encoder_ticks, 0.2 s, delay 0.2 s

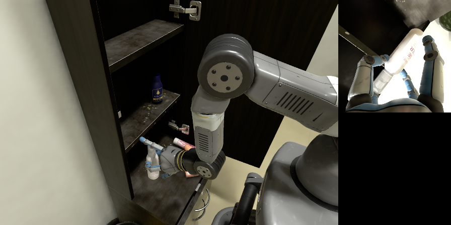R joints -16 65 124 18 -65 -87, 457 58 284, 83 -5 -55, 6 100 0, 35, tips 0 -24 123, 77 0 121, 0 24 123, -80 0 120. Torso joints 168. Camera 187 410 854, 40 -66 -64, -85 -52 1
1871,2783,3458,2247,1314,1062,35,0,-24,123,77,0,121,0,24,123,-80,0,120,168

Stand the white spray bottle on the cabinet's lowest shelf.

1992,2531,3582,2056,1435,1029,20,0,-11,117,76,0,122,0,4,113,-84,0,118,168
